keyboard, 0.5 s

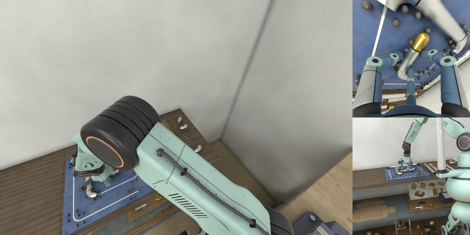R -345 692 292, -14 95 28, -44 -31 84, 43, tips 0 -29 147, 30 16 147, -23 12 145. Base. Camera 1528, 0 71 70, 100 0 0

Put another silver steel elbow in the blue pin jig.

> d14 r38 w11 k1 l1 z9 thumb 0 -6 0 index 4 3 0 middle 5 -1 -2
